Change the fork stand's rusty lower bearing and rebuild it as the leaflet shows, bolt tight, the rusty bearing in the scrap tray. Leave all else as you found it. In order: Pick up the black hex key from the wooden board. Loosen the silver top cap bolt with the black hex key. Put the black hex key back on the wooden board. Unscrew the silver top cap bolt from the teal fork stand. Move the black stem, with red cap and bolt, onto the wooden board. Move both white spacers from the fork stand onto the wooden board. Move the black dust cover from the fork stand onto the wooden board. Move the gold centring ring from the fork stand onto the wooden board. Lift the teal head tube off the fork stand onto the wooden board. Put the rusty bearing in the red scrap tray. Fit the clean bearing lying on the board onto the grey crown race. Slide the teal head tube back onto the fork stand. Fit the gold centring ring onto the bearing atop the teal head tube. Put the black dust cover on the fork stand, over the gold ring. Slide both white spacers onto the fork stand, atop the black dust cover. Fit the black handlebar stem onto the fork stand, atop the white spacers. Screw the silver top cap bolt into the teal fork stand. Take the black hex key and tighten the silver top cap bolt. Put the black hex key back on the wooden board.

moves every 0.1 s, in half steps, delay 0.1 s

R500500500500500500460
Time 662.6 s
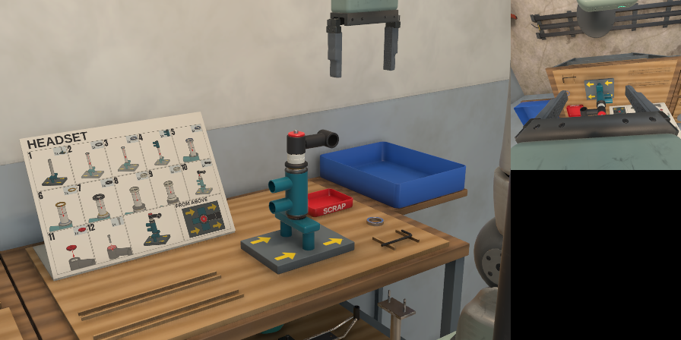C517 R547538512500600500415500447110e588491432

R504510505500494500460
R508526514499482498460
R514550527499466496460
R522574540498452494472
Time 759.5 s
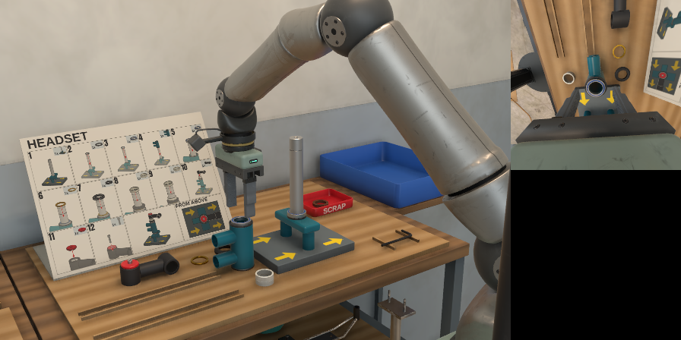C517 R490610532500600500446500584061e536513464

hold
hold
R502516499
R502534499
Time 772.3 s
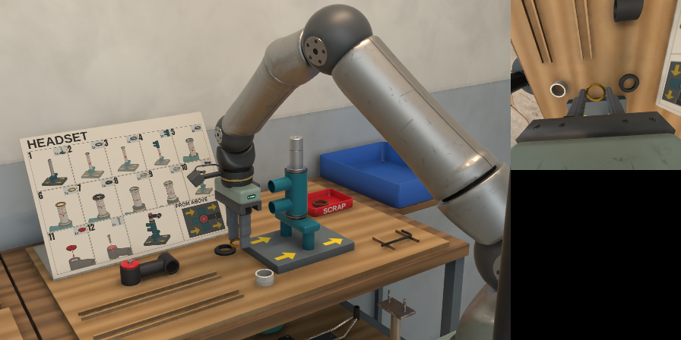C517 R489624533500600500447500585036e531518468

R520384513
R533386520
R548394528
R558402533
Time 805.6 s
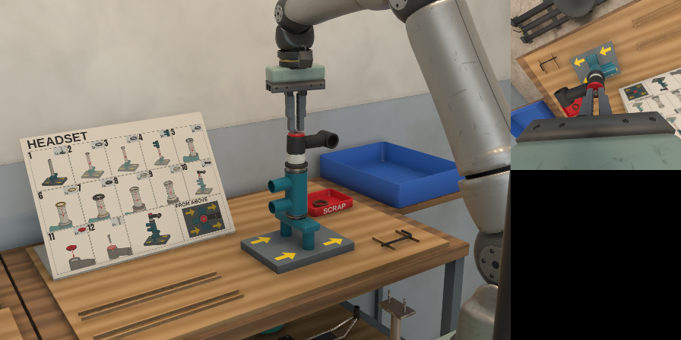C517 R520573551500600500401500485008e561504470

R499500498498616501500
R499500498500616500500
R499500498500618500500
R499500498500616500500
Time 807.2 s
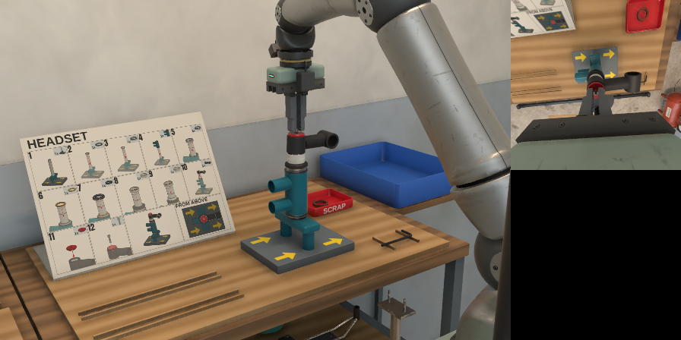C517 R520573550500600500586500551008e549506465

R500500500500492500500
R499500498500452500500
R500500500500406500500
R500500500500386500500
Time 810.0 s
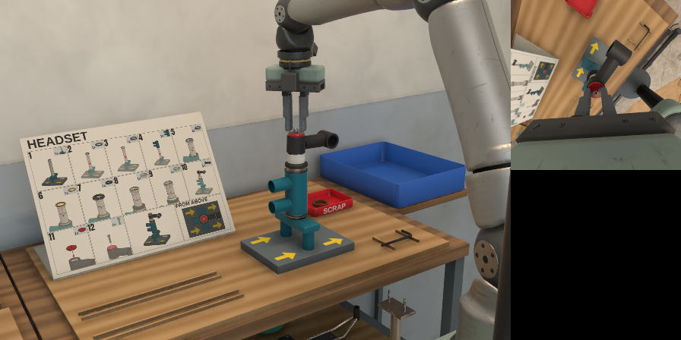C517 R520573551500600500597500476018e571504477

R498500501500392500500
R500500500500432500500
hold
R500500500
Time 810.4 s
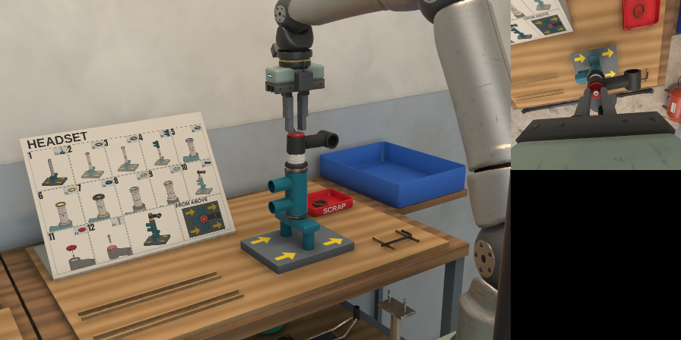C517 R520573551500600500588500547018e573505478

hold
R500500500500500500481
hold
hold
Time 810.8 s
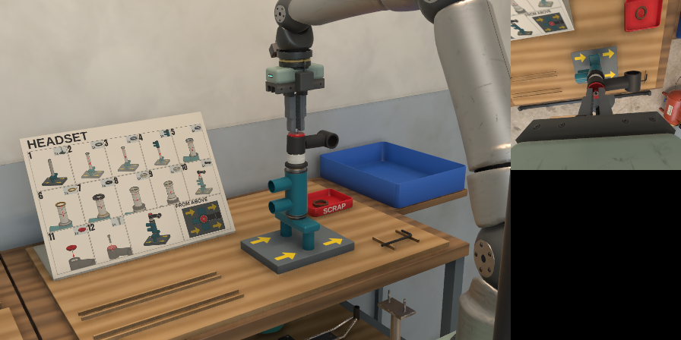C517 R520573551500600500587500549008e573505478

hold
R500500500500508500500
R500500500500550500500
R500500500500594500500
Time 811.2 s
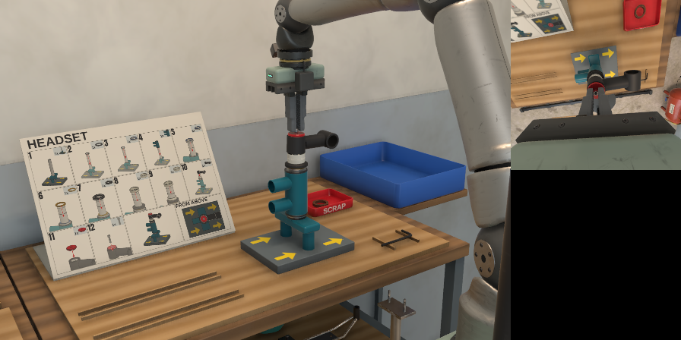C517 R520573551500600500591500542008e573505478

R500500500500612500500
R500500500500616500500
R500500500500616500500
R500500500500616500500
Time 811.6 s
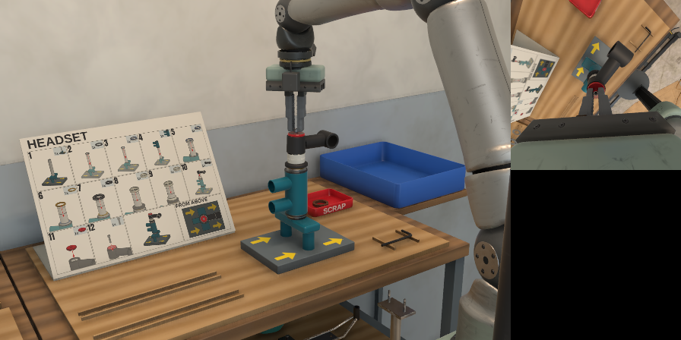C517 R520573551500600500591500459008e570504476

R500500500500618500500
R500500500500618500500
R500500500500616500500
R500500500500616500500
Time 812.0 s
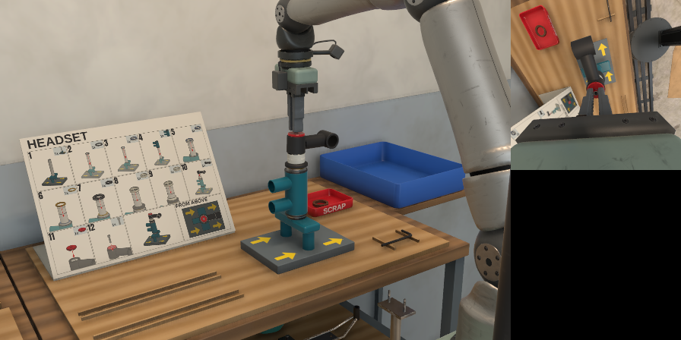C517 R520573551500600500525500403008e567504474

R500500500500616500500
R500500500500616500500
R500500500500616500500
R500500500498618501500
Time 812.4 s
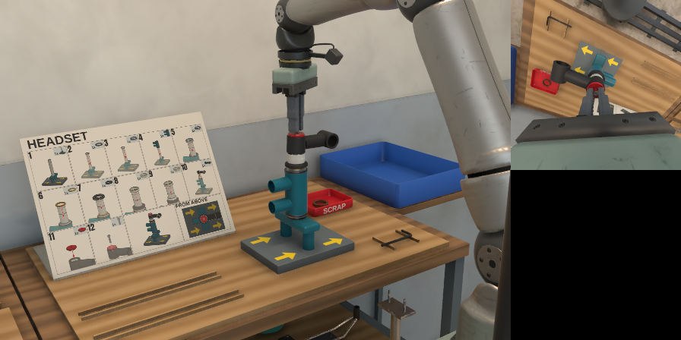C517 R520573551500600501441500419008e564504472

R500500500498618501500
R500500500500616500500
R500500500499616498500
R500500500500616500500
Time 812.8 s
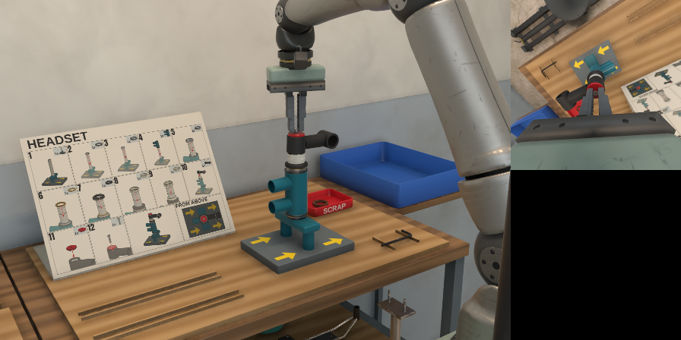C517 R520573551500600500400500496008e561504470

R500500500500616500500
R500500500500616500500
R500500500500616500500
R500500500500616500500
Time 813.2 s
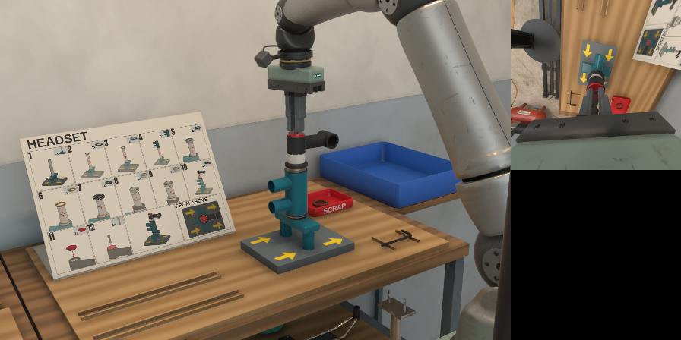C517 R520573551500600500434500575008e557504469

R500502500500618500500
R500502500500618500500
R500502500500616500500
R500500500499616498500
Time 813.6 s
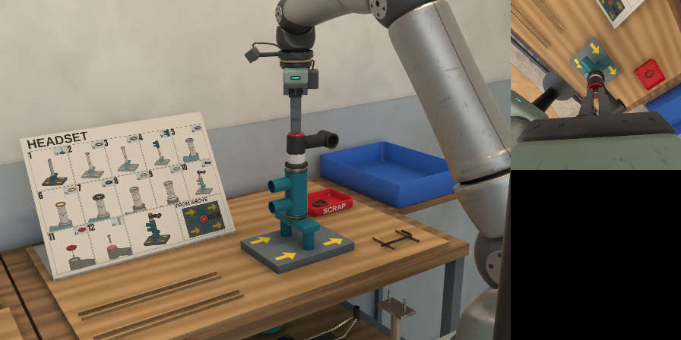C517 R520573551499600500517500598008e554505467

R500502500499616498500
R500502500500608500500
R500500500500568500500
hold
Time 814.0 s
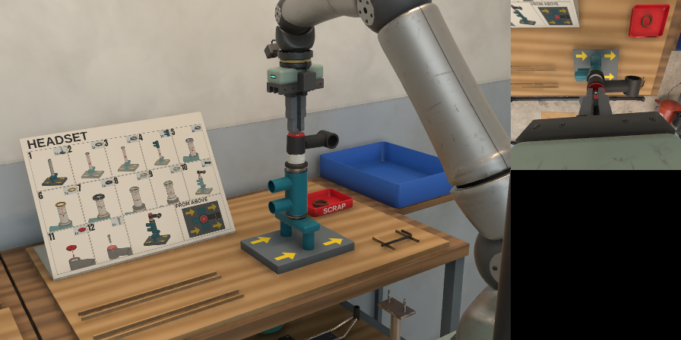C517 R520573551500600500584500555008e549506465

hold
R500500500500500500500
hold
R500502500500500500510
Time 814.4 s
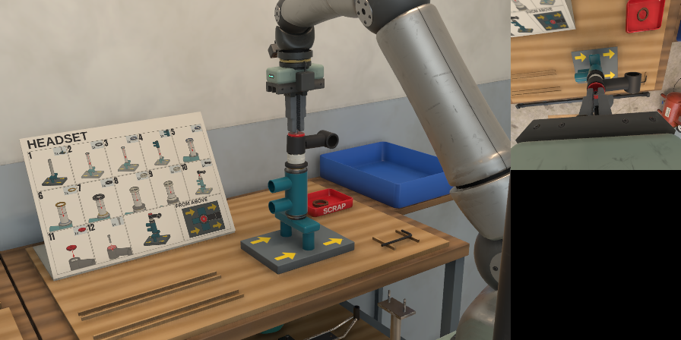C517 R520573551500600500586500551008e549506465

hold
hold
hold
R500498500500492500500
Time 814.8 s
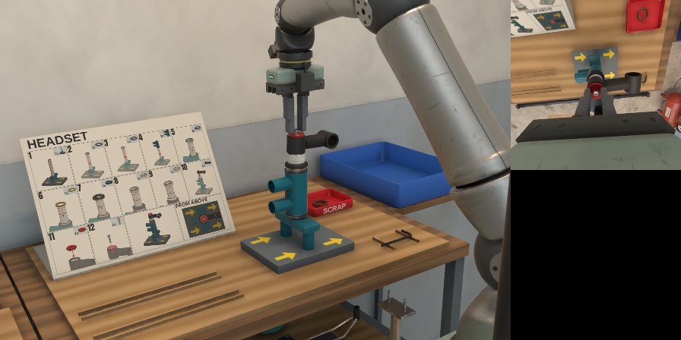C517 R520573551500600500586500551018e549506465

R500500500500450500500
R500500500500406500500
R500500500500388500500
R500498500501384502500
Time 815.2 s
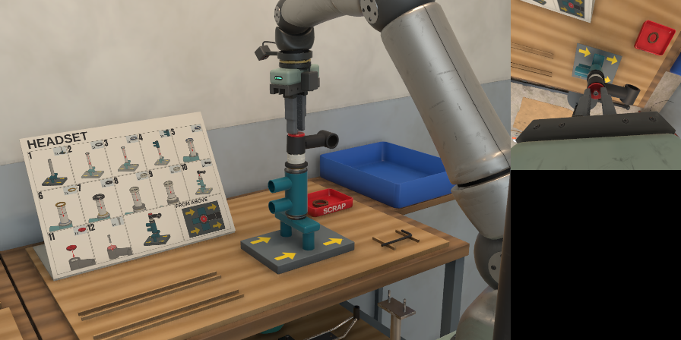C517 R520573551500600500552500585018e551506466

R502498499500384500500
R500500500500384500500
R498502501500384500500
R501500502500382500500
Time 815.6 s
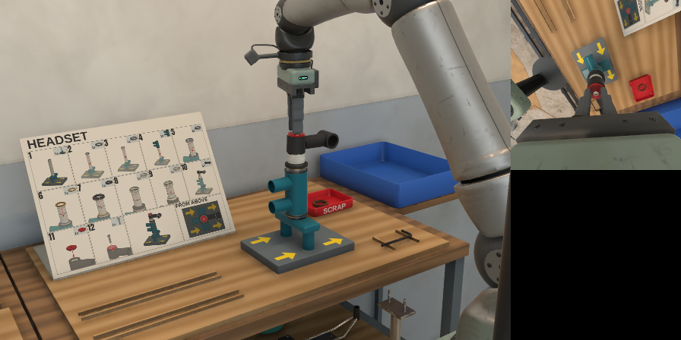C517 R520573551500600500467500594018e555505468

R500498500498382501500
R500500500498384501500
R500500500500384500500
R500500500500384500500
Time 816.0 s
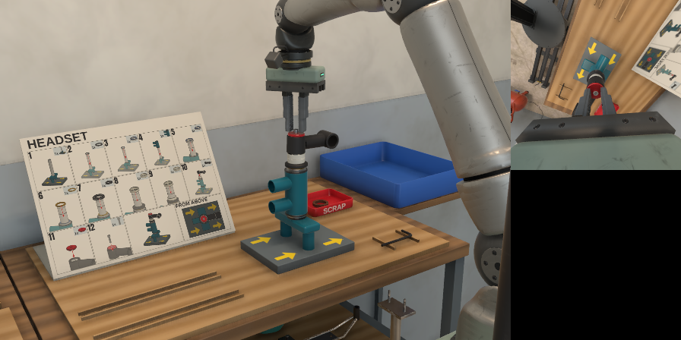C517 R520573551500600500406500533018e559504470

R500500500500384500500
R500500500500382500500
R500500500500382500500
R500500500500384500500
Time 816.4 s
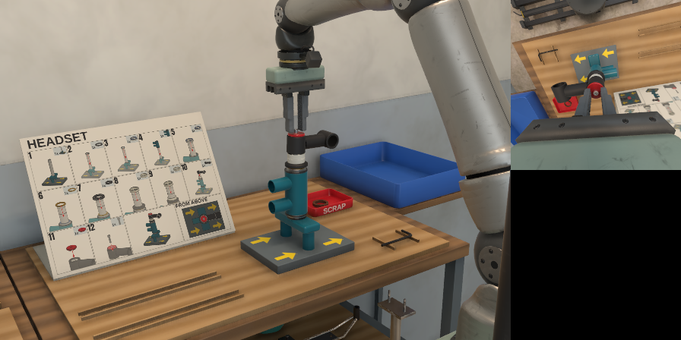C517 R520573551500600500415500447018e562504471

R500500500500384500500
R499500498500384500500
R500500500500384500500
R500500500500384500500
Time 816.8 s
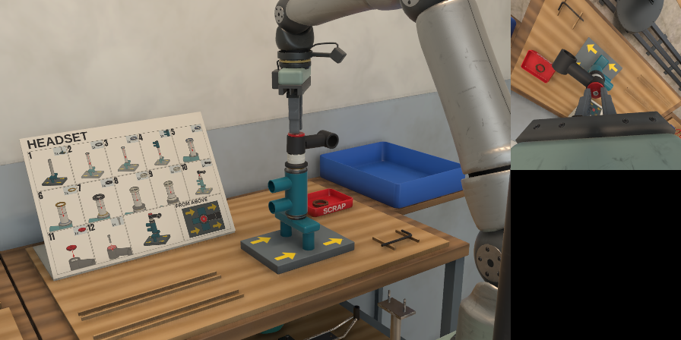C517 R520573551500600500488500401018e565504473

R500500500500382500500
R500500500500384500500
R500500500500384500500
R500500500500384500500
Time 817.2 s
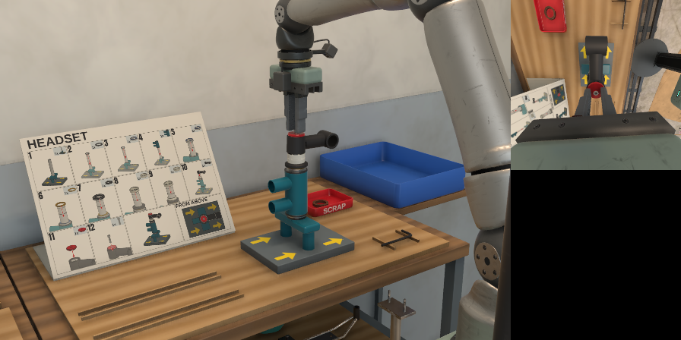C517 R520573551500600500570500428018e569504475

R500500500500384500500
R500500500500382500500
R500500500500382500500e510502507
R500500500500392500500
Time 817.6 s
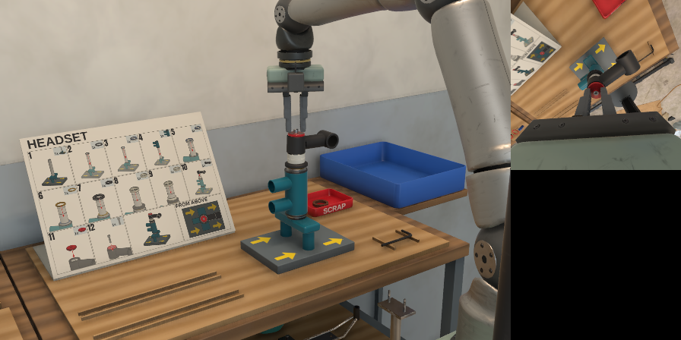C517 R520573551500600500600500510018e572505477

R500500500500434500500
R500500500500478500500
R500500500
hold
